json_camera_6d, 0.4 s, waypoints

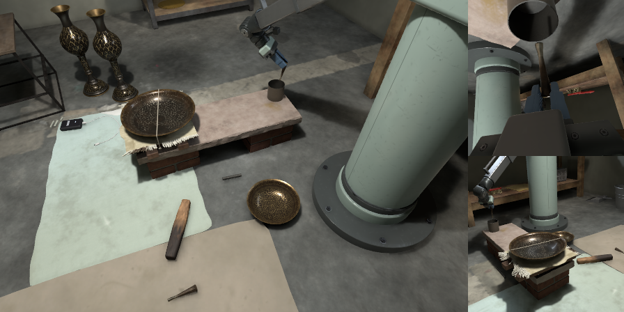R 223 -417 1288, 73 60 33, 30 -71 64, 17. Camera 1036, -2 -67 -74
{"arm": {"position": [0.223, -0.417, 1.288], "rotation": [-0.615, 0.367, 0.698, 0.301, -0.709, 0.637], "gripper": 0.017}}

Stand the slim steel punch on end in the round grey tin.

{"arm": {"position": [0.221, -0.400, 1.308], "rotation": [-0.616, 0.369, 0.696, 0.291, -0.714, 0.637], "gripper": 0.000}}
